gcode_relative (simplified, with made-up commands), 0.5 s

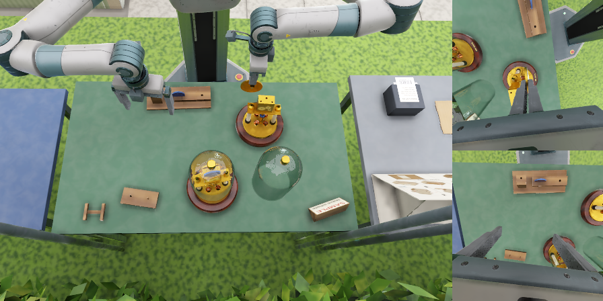R 492 -229 268, -1 1 -100, 26 97 1, 128. L 424 114 257, 0 0 -100, -98 19 0, 5. Base. Camera 987 -85 1189, -33 8 -94, 14 99 3

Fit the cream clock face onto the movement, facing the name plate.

T1 G91 G1 X0.0 Y0.3 Z0.1
T2 G91 G1 X23.4 Y37.4 Z-1.0 A-0.2 B0.2 C-0.4 S0.0
